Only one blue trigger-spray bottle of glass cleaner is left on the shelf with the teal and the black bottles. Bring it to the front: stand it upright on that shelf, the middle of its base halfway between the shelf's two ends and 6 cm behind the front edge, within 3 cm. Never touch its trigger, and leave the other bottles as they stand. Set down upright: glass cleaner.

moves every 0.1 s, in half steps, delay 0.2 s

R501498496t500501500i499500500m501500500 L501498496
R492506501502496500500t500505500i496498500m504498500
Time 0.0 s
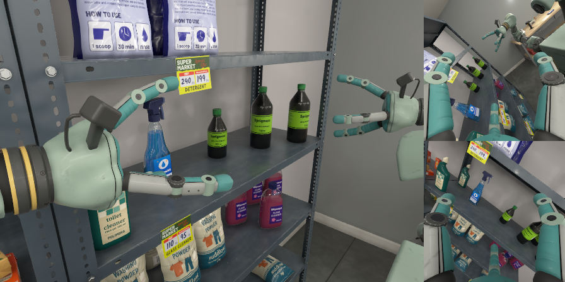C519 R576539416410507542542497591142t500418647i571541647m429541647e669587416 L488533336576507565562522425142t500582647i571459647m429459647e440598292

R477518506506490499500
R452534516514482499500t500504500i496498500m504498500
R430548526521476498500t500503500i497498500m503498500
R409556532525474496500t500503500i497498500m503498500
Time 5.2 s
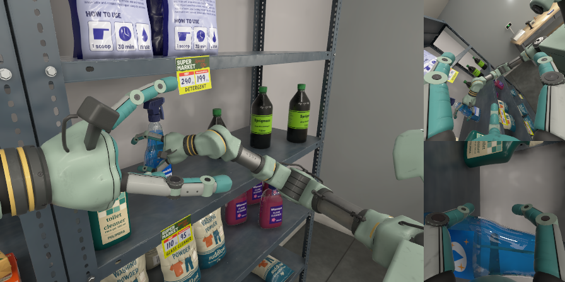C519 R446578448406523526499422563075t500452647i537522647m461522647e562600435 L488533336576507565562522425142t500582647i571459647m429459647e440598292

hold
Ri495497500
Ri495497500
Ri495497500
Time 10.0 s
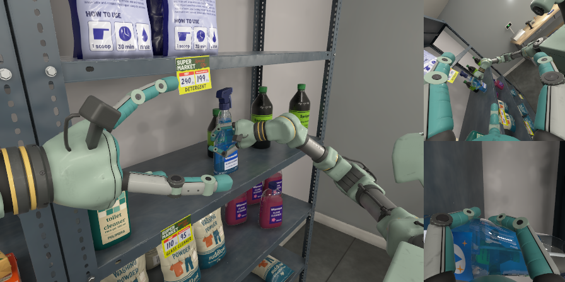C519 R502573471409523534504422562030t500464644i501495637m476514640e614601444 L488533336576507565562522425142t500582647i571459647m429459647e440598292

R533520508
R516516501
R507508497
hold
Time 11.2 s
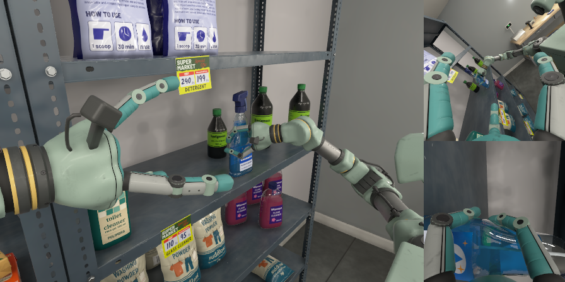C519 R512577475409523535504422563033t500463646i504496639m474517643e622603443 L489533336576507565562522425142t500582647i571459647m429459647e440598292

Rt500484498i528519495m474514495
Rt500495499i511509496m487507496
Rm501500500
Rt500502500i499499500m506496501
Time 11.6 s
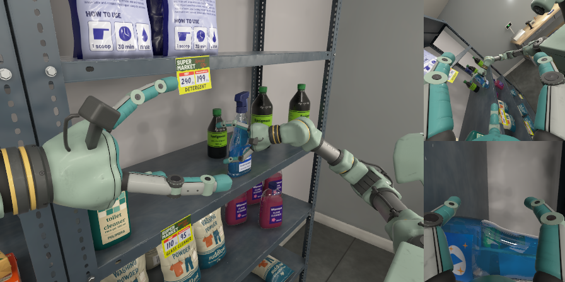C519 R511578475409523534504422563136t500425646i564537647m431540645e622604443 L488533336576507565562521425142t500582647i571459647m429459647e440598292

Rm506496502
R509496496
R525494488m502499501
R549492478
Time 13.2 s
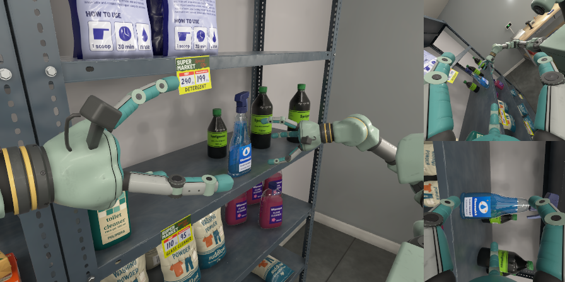C519 R546572461409523535504422563130t500427646i564536646m437536647e657596427 L488533336576507565562522425142t500582647i571459647m429459647e440598292

hold
hold
hold
hold
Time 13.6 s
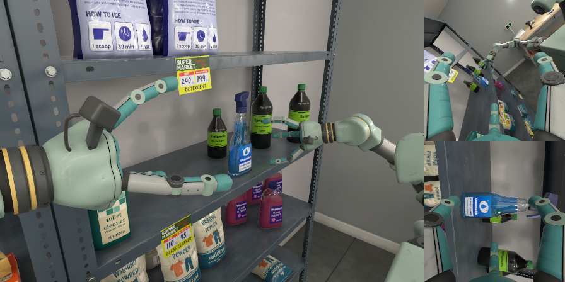C519 R546572461409523534504422563130t500427646i564536646m437536647e658596427 L488533336576507565562521425142t500582647i571459647m429459647e440598292

hold
hold
hold
hold
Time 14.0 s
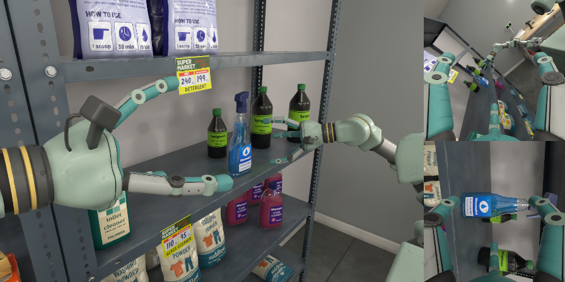C519 R546572461409523535504422563130t500427646i564536646m437536647e658596427 L488533336576507565562522425142t500582647i571459647m429459647e440598292

hold
hold
hold
hold
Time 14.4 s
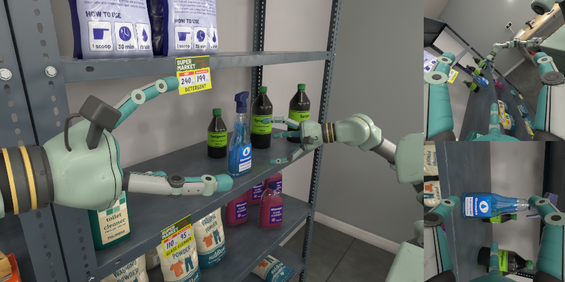C519 R546572461409523535504422563130t500427646i564536646m437536647e658596427 L488533336576507565562522425142t500582647i571459647m429459647e440598292

done
